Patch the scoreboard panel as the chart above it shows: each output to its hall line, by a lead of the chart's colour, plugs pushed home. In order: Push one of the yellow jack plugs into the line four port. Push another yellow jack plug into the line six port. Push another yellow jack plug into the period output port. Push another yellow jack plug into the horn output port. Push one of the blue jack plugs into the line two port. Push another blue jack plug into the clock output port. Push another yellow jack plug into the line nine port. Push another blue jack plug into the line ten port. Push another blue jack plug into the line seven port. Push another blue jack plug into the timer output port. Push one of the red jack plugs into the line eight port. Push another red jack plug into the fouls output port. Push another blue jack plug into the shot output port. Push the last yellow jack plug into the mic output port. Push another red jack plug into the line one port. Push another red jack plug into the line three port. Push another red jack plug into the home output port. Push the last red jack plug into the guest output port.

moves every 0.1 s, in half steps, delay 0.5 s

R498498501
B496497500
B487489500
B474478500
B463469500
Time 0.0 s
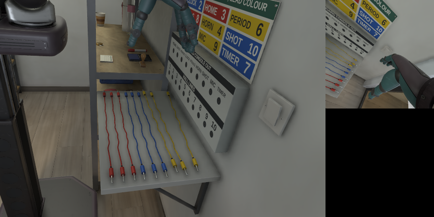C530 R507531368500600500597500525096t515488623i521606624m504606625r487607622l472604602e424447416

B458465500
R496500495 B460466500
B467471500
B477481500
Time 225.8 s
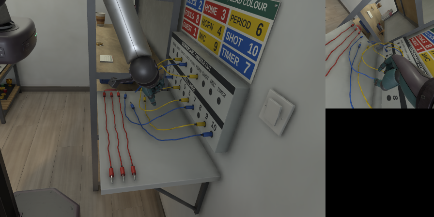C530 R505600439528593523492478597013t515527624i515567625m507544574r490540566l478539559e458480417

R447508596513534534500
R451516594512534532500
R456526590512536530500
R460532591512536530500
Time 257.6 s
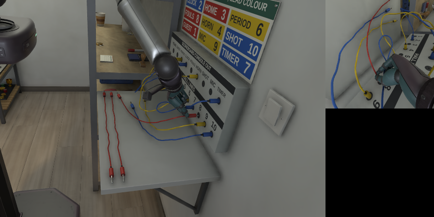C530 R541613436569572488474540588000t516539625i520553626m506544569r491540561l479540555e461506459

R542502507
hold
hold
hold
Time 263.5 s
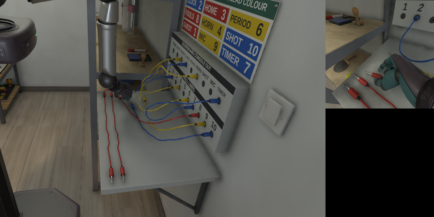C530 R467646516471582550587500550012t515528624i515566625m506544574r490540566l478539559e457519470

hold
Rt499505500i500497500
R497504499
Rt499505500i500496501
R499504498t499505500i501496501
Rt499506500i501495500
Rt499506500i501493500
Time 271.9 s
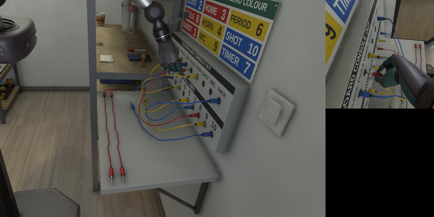C530 R533582470549574546513546412001t515535624i517559626m507545562r490543555l478542551e433476477

hold
hold
R499498498
hold
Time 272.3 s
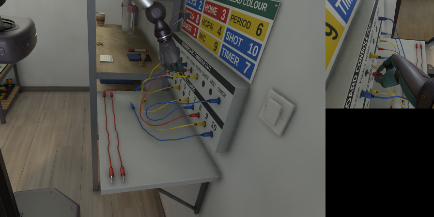C530 R534582471549574546513546412001t515535624i517559626m507545562r490543555l478542551e434477477

hold
R504498500
R509496501
R514496503
R517496504
R517496504t502520493i502480492
R517496504t504523491i503476490
Rt505525490i504474488
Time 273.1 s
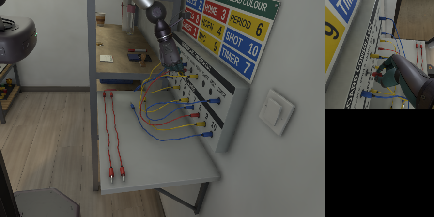C530 R535582471549574546512546412001t515536624i517559626m507545562r490543555l478542551e434477478

Rt506528488i506471486
Rt506531485i506468483
Rt506532484i506467482
Rt507532484
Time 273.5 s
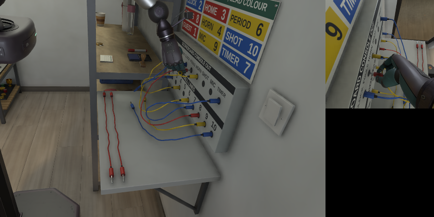C530 R537581472549574546512546412000t513536624i516559626m507545562r490543555l478542551e435479478

hold
hold
R502500499t506529487i505470485m500500501r500499501l500500501
R500502500t504515494i502483493m500498503r500498504l500500503
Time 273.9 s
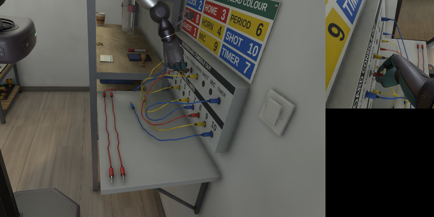C530 R537581471549574546512546412000t512537624i516559626m507545562r490543555l478542551e436479478

R494504500t503498500i500500499m500497507r500498508l501498507
R485506500t503492501i499506500m500499510r500498508l501498504
R470506495t503492501i499507500m499501510r500499503l500499502
R457504489t502492501r500500502l500500502
R463498487t500497500i500502500m499501504r500500502
Rt499500500i500499500m500501503
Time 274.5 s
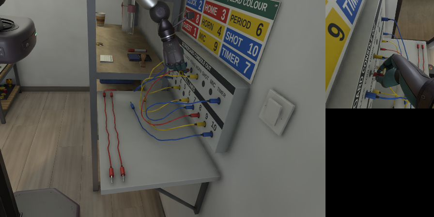C530 R537581471549574546512546412000t513536624i516559625m507543565r490541560l478541554e435479478

Rt499501500l500500501
Rt500501500m500501501
hold
Rm500500499l501499501
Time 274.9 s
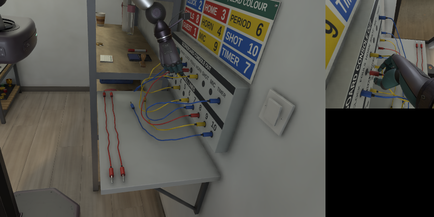C530 R532582471549574546513546412012t516527625i515566626m506543575r490540565l478540558e433476478

Rm500500499
Rt500506500i500495500m500500498
hold
Rt500506500i501494500
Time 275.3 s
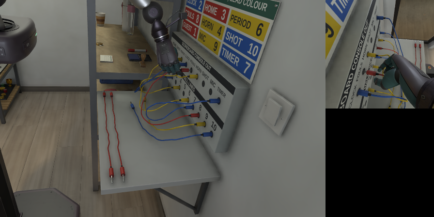C530 R531582471549574546513546412011t515528625i515565626m506544577r490540566l478540559e432476478

Rt500505500i501494500
Rt500505500i501494500
Rt500505500i501494500
Rt500506500i500499500
Rt500507498i501492498m500500499
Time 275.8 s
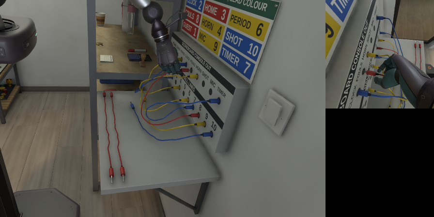C530 R531582470549574546513546412004t515533625i515561626m506544575r490540566l479539559e432476478

Rt501515495i502484495m500500497r500500498l500501498
Rt502520492i504478491r500500497l501500497
R502498499i504478491m500500497l501500497
R509498501m500500497r500500497l501500498
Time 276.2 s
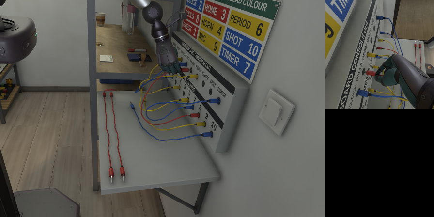C530 R531582470549574546513546412000t515537625i516556626m506544575r490540566l479539559e432476478

R517498504m500500497r500500497l500500498
R526496507m500500497l500500498
R534496510m500500497r500500497l500500498
R539494513
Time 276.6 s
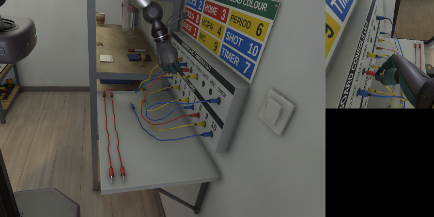C530 R531582470549574546513546412000t515539625i516555626m506544572r490540564l479539557e432476478

R542494514m500500497r500501497l500501498
R530496510
Rm500500497l500501498
Rm500501498r500501499
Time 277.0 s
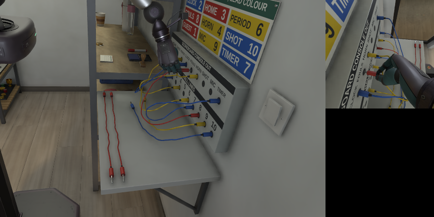C530 R532582471548575546512546412000t512540624i516555627m506544568r490540561l479539555e434477478

hold
hold
Rr499501499l500501499
hold
